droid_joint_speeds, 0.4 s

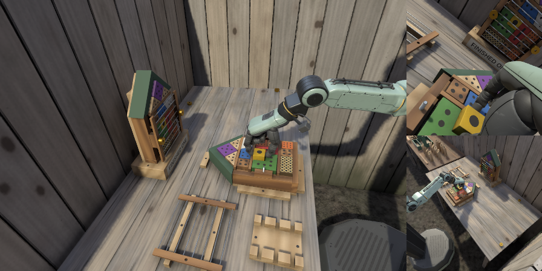R joints -41 4 96 -9 -63 15, 492 340 96, 2 1 -100, 89 46 2, 21, tips 20 30 148, 20 85 150, 8 54 75, -13 51 67. Torso joints 831. Base. Camera 168 874 637, 60 -53 -59, -71 -70 -10

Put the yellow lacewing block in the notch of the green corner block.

[0.00, 0.00, 0.00, 0.00, 0.00, 0.00, 0.75, -0.001, -0.013, 0.000, 0.000, 0.011, 0.001, 0.000, 0.000, 0.000, 0.000, 0.000, 0.000, 0.000, 0.000, 0.000, 0.000]
